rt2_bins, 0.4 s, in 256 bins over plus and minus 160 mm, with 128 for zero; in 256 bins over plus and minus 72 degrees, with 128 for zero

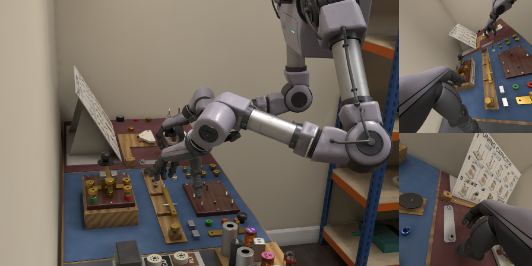R 407 -291 53, 5 -2 -100, 95 -32 5, 44, tips 15 18 124, 23 76 125, 5 76 125, -11 40 66, -27 38 59. L 369 289 188, 3 -4 -100, -64 77 -5, 96, tips 15 12 123, 26 -105 124, 5 -106 125, -16 -106 122, -40 -102 103. Base. Camera 390 1381 721, -5 -94 -34, -100 3 5

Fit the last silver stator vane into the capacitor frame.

0 130 137 99 128 128 128 189 128 137 128 127 119 128 128 119 128 128 128 128 128 128 128 128 128 128 128 128 128 0 128 128 128 128 128 128 128 128 128 128 128 128 128 128 128 128 128 128
